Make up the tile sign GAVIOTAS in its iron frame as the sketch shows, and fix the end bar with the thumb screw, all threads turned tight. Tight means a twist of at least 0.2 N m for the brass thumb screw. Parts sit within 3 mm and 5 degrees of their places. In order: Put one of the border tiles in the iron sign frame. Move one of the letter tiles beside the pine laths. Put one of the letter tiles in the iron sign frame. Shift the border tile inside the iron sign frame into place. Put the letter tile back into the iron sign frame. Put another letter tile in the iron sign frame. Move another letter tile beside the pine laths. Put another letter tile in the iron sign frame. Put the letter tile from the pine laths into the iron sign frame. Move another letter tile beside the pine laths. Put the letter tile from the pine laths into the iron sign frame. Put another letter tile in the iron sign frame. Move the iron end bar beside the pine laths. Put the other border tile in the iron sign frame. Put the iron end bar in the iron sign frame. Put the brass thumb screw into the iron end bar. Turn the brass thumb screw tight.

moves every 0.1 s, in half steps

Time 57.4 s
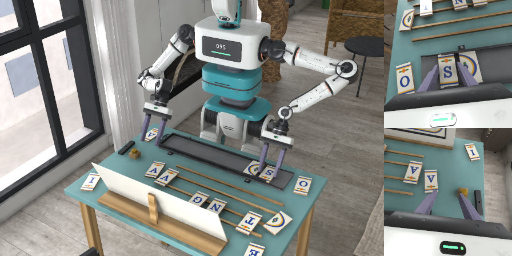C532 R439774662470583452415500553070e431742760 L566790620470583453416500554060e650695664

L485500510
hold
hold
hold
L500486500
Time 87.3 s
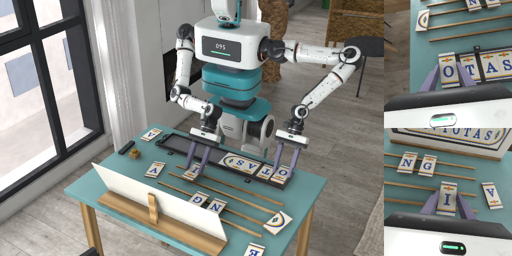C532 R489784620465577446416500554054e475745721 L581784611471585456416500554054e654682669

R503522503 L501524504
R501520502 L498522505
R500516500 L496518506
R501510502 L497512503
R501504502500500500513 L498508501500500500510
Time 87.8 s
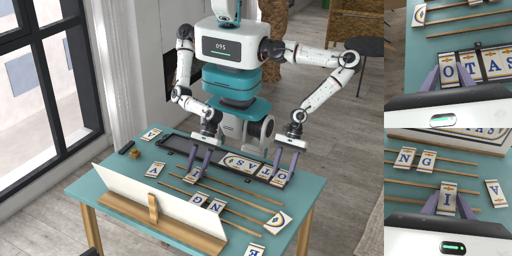C532 R490789620465577446416500554054e476746722 L580789612471585456416500554054e653685667

R500502500 L498502501500500500506
hold
hold
L500500500
hold
hold
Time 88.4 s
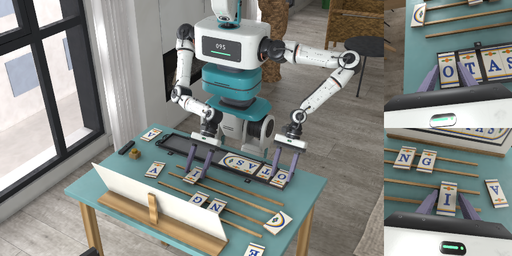C532 R490790620465577446416500554067e476746722 L580790612471585456416500554060e653686667

L493500505
L485500510
L476500515
L467500521
L460500524
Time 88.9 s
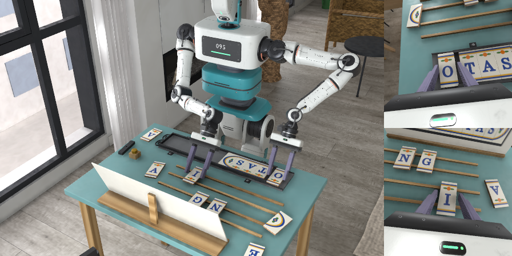C532 R490789620465577446416500554067e476746722 L576790615471585456416500554060e652688666

L457500527
L459500526500502500500
L465500522
L476500515
L483500511
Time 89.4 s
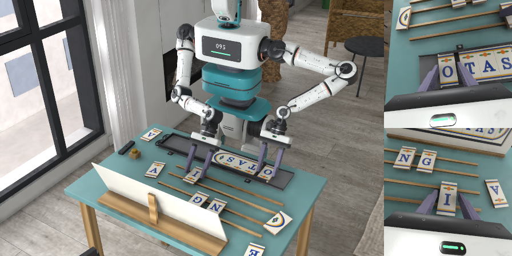C532 R490789620465577446416500554067e476746722 L566790621471585456416500554060e649695662

L491500505
hold
hold
R500486500 L500490500
R499470503 L500478500
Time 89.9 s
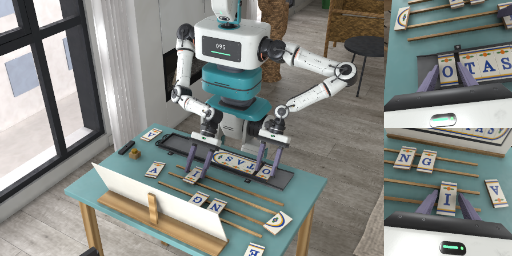C532 R490788620465577446416500554067e476746722 L564789622471585456416500555060e649696662

R491456516502500499500 L494464500
R478452532502500499503 L483456500500500500510
R462466557503500497500 L457462499
R448486579507502495500e444524549 L433474497
R442498590507502497500e439524559 L422488497498500501500
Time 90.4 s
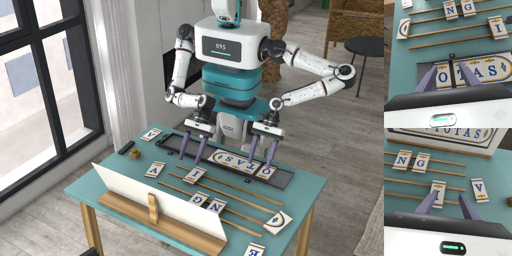C532 R482779633467579448416501554070e466749729 L556779622471585456416500555070e646699659

R441502593507502497500 L420496498
R441502593509502496500 L420500498
R440502591509502496500 L420500498498500501500e430556462
R440504591509502495500 L419500496
R441504593509502495500 L418500499
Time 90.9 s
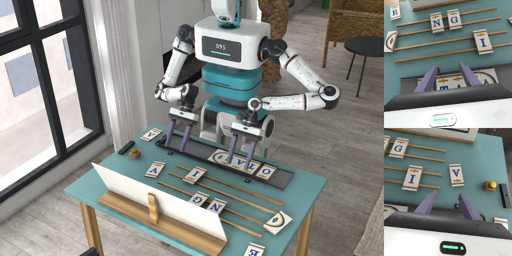C532 R468779655470583453416501554070e452754749 L536779621471584455416500555070e628716649

R440504595507504497500e450496583 L421498500499498503500
R441502593507502497500 L420498498
R441502593509502496500 L420500498498500501500
R441504593509502495500 L420500498
R441504593507502495500 L420500498498500501500
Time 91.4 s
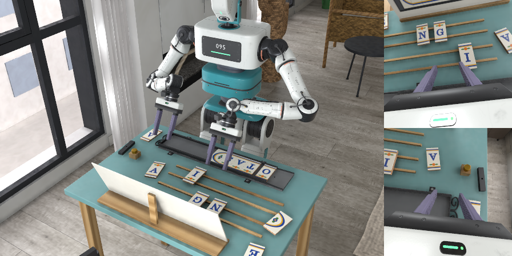C532 R450779684473587459417501556070e439750774 L511779621471584454416500554070e605726644

R442502590507502497500 L421500500
R449502581507502497500 L429500499e432508496
R457504567507502497500 L442500498499500503500e445502497
R467506553 L452500499
R474510540504500499500 L463502499
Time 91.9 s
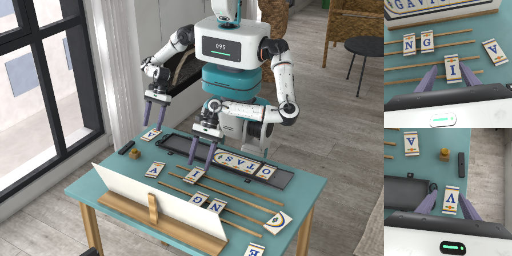C532 R438780703475590464418500557070e431738798 L494779620470583453416500554070e587729643

R487512522 L478502500
R494512507 L490504502
hold
R500502500 L500502500
hold
hold
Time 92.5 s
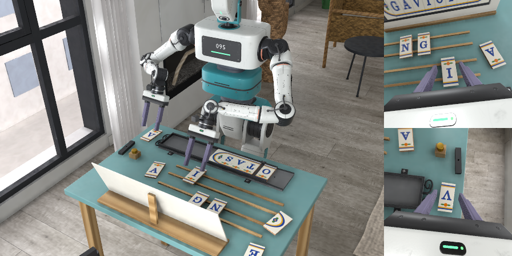C532 R435782707476591465418500557070e431735801 L490780620470583453416500554070e584730643

R500510500 L500510500
R502522499 L500520500498500501500
R502532499499502498500 L501530502
R501534497 L501534502
R500530500500500500500 L500530500
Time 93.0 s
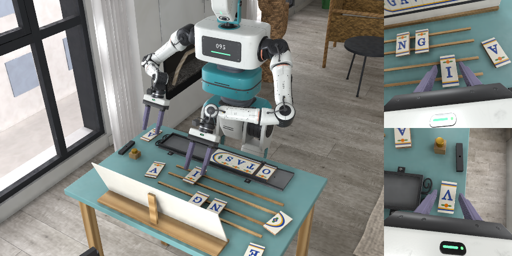C532 R436787707476591465418500557070e433737802 L490785621470583452416500554070e585732645

R500524500 L500524500
R500514500 L500516500
R500508500 L500508500
hold
L501502502
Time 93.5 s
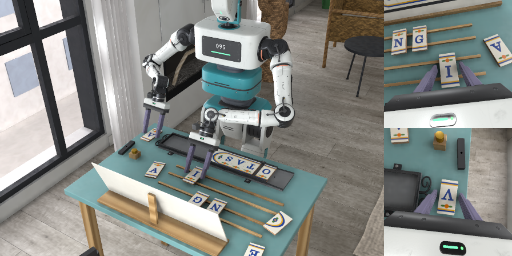C532 R436792707476591465418500557070e434738803 L490790620470582452416500554070e585734646

R500500500500500500475 L500500500500500500475
L500500500
hold
hold
hold
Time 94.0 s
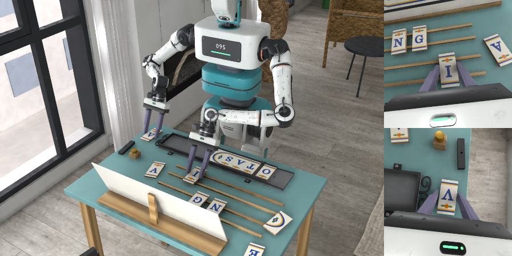C532 R436792707476591465418500557054e434738803 L490790621469582452416500554054e585734646

hold
Re491492499
Re474476495
Re462462491
Re459454488
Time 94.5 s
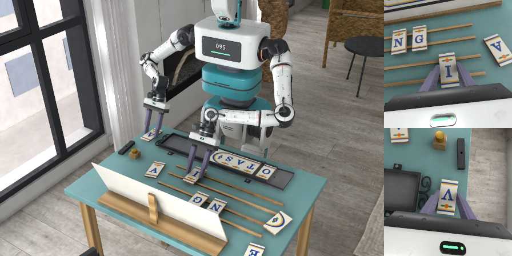C532 R436792707476591465418500557054e429733802 L490790621470582452416500554054e585734646

Re463456486
Re468460484
Re471462485
Re475464484
Re477466485
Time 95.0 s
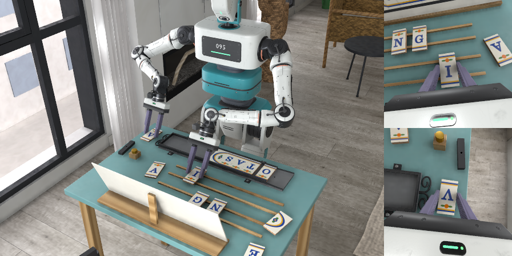C532 R436792707476591465418500557054e420722798 L490790621470582452416500554054e585734646

Re479468484
Re481470484
R500498500e484472487 L500498500
R500486500e491480493 L500488500
R501472497e495488498 L502476499
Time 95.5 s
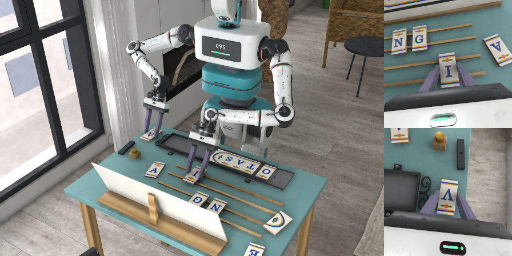C532 R435792707476591465418500557054e416715795 L490789621470583452416500554054e585733646

R505454492e493488492 L512460498
R512444481 L525452497
R528454455 L551462494
R544472430 L574478492e573476490
R550486417 L586492491
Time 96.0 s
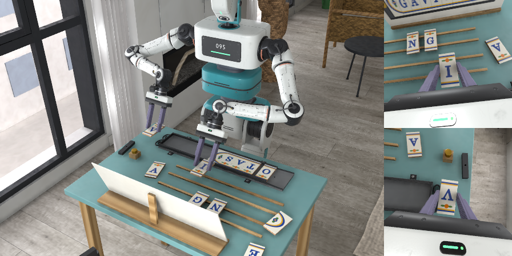C532 R441780697476591465418500557054e415719783 L501779620469582452416500554054e596728643

R554496416500498500500 L588496490
R554500416e524534393 L589500492
R554498416e529522395 L588500490
R554498416e536520401 L588500490
R554500416 L588500490
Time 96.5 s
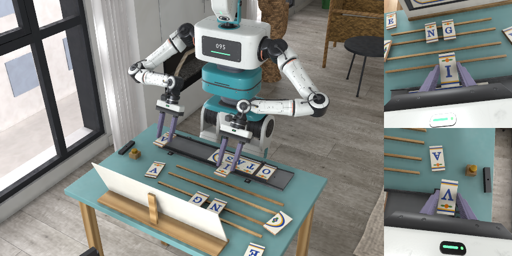C532 R456779674476591466417500556054e423729753 L525779617469582452416500554054e621720646

R552498416498498501500 L589500492
R552498416 L588500490
R554498416 L588500490
R554498416497498499500 L588500490
R554498416e555488430 L588500490
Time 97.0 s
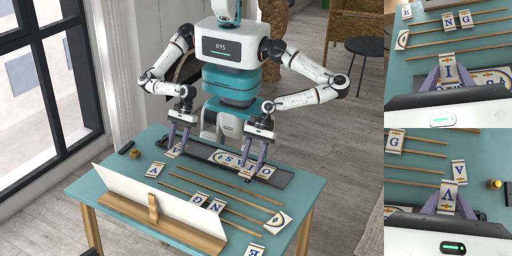C532 R471779650477591465417500556054e438731729 L550779614469582452416500554054e643704656

R552500416 L589500492
R552504416 L589504492
R551508419500498500500 L586508491
R545512427 L578514492
R539520438497498499500 L564518493
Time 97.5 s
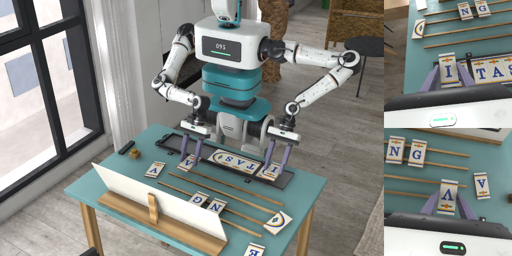C532 R485781628477591466417499555054e457727712 L573781612469582452416500554054e653684667

R527524453 L547522495
R518524468 L531522497
R509520484 L516518498
R502514495 L506512500
hold
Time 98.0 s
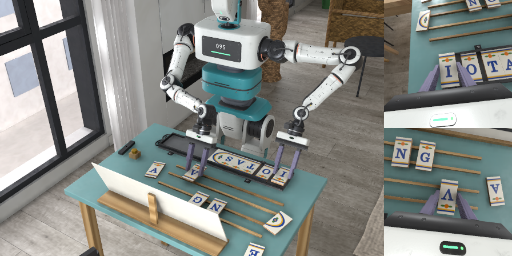C532 R490787621477591465416500555054e465726708 L581786611469582452416500554054e654682669

hold
hold
R501506502 L499504503
R501512502 L497510503
R500514500 L497514503
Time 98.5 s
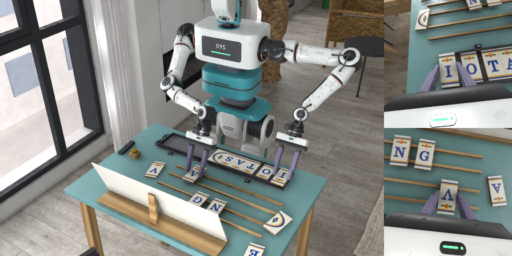C532 R490788621477591465416500554054e466727709 L581787611469582452416500554054e654683668

R500512500500498500500 L496514506
R501508502 L498512505
R498504501500500500513 L497508503500502500510
R500502500 L498502501500502500506
hold
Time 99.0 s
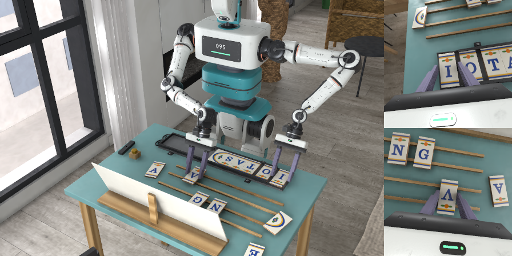C532 R490790621477591465416500554064e466728709 L580790612469582453416500554064e653685667

L500500500
L498500501
L493500505
L485500510
L474500516
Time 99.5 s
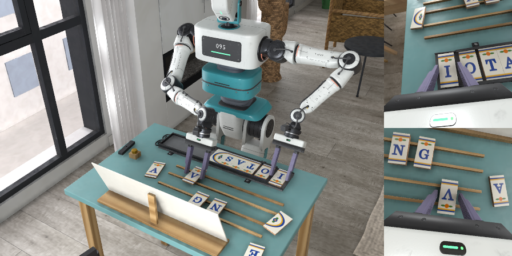C532 R490790621478591465416500554067e466728709 L578790614469582452416500555060e653686667

L467500521
L462500523
L457500527
L460500525
L465500522
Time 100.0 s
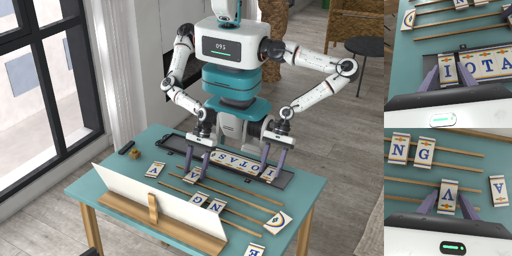C532 R490790621477591465416500554067e466728709 L568790620470582452416500554060e651692664

L474500516
L483500511
L491500505
L497500503
hold
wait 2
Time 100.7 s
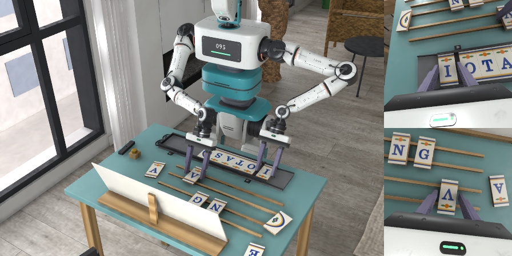C532 R490790621478591465416500554067e466728709 L565790622469582452416500554060e649695663

R500486500 L500490500
R498470501e488486496 L498478501
R491450505e477480496 L491462499
R482440513498500501503e465482503 L482454498500500500510
R454450532498498501500 L459462498502500499500
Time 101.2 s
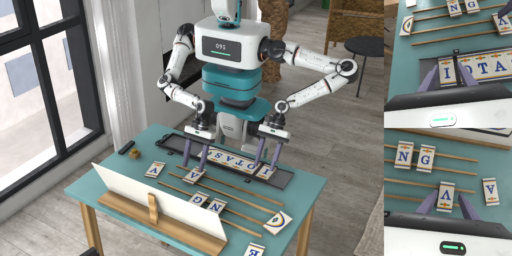C532 R488780622477590464416501554067e461724709 L563782622469582453416500554060e650693663

R429470550499498503500 L433476497503500497500
R415488558497498503500 L422490497e448566453
R412498561496496501500 L420496498502500499500
R411502563498496501500 L420498498502500499500
R411502563499498503500e426502577 L420500498503500497500
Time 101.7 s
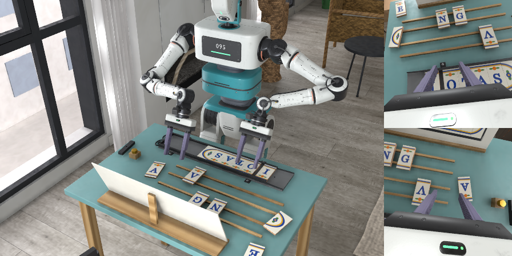C532 R468776636477589460414501551070e438727726 L544779622470584455416500555070e636709652

R412504563497498503500e430494580 L420500498503500497500
R412502563497498503500 L418500499
R412502563499498503500 L420500498502500499500
R412502561498496501500 L420500498502500499500
R412500561496496501500 L420500498504500499500
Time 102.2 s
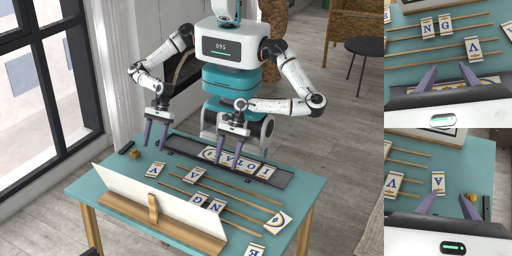C532 R441776655476587456413501549070e421725750 L520779621472586457416500554070e613721644

R412500563497498503500 L418500499
R414500562497498503500e467466594 L418500499502500499500e416512487
R415500559496498501500 L423500499
R422502555496498501500 L431500498502500499500
R434500546 L442500498502500499500
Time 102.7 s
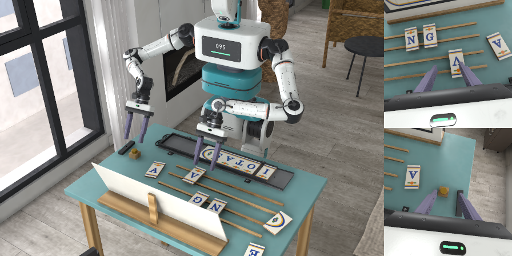C532 R418776672476584452411501546070e413717776 L498779621474588460416500554070e591725641

R449498536499498503500 L452500499502500499500
R461500527 L463502499
R475500518 L478504500
R485500510500500500500 L489504500
R493500505
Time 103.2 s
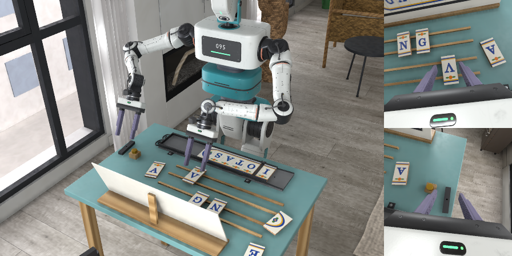C532 R408776679475584451411500545070e412712785 L490780620475588460416500554070e582726641

hold
hold
L500510500
L498522501
L498530501
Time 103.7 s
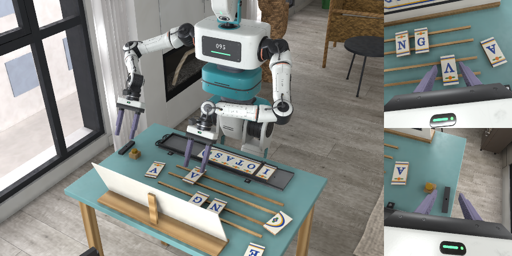C532 R408776679475584451411500545070e412712785 L489782621474588460416500554070e582727642

L498534501
L500530500
L500524500
L500516500
L500508500500498500475
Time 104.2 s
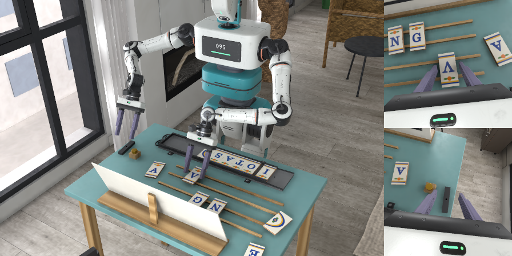C532 R408776679475584451411500545070e412712785 L489790621474588460416500554070e582730643

hold
hold
L500500500
hold
hold
L500498500
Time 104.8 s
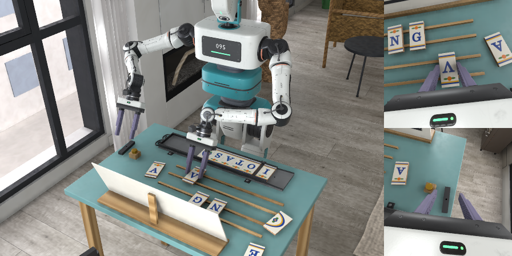C532 R408776679475584451411500545070e412712785 L489790621475588460416500554054e581730644

L500488500e500488494
L502472499500504500500
L515456499502516499500
L531450497502530499500
L550464496500550500500
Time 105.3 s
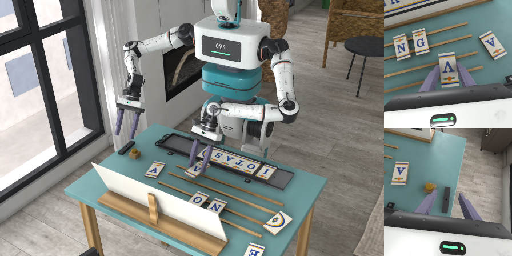C532 R408776679475584451411500545070e412711785 L494780620468588465426500568054e588725640

L567482496500568500500
L576494497500576500500
R500500500 L576498497502578499500
L576500497502576499500
L573498496500574500500
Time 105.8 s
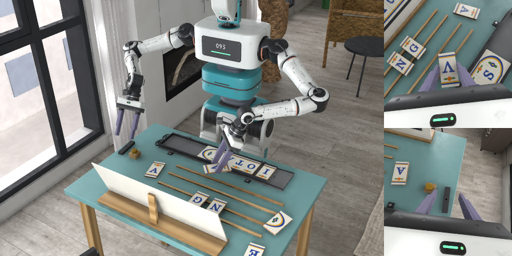C532 R408776679475584451411500545070e412711785 L515779619454589495489500599054e617713641

L573500496500574500500
L576500497500574500500
L576500497500576500500
L578500498500578500500
L580500498500578500500
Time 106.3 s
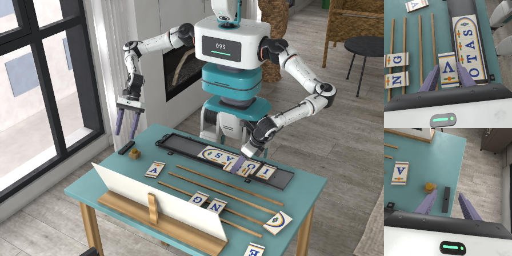C532 R408776679475584451411500545070e412711785 L534779618460588524551500586054e623709643

L580500498500578500500
L582500497498578501500
L581500495497578499500e475492484
L583502494499578498500e472490483
L583502493499578498500e475492486
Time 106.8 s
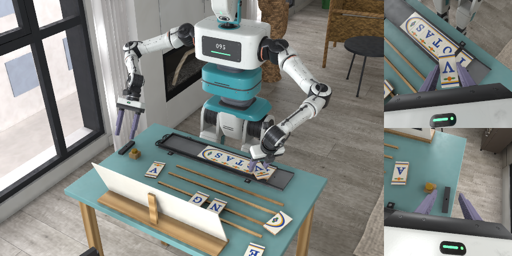C532 R408776679475584451411500545070e412712785 L559779617489588546598500522054e618708640

L583504493499578498500
L583506493499578498500
L576512493500572500500
L566516493500562500500
L551520494500548500500
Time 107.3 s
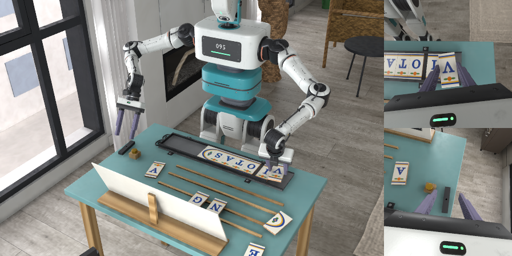C532 R408776679475584451411500545070e412712785 L578782615518588544592500462054e616707639

L537522495500536500500
L523520498499520498500
L508514499497508499500
L502508499
hold
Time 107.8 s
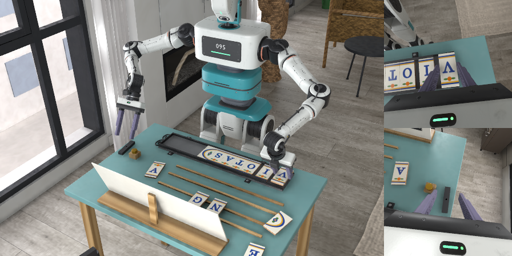C532 R408776679475584451411500545070e412712785 L583786614526588539584500446054e617708640

L500500500
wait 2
L498504501
L496510501500498500500
L497514503
L495514504
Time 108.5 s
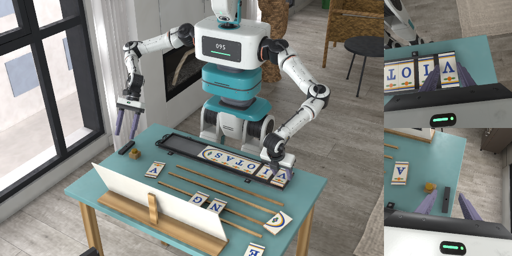C532 R408776679475584451411500545070e412712785 L583788615525588540585500447054e617709640

L495510504
L496506501500500500510
L498504501501500502506
hold
L500502500500500500500
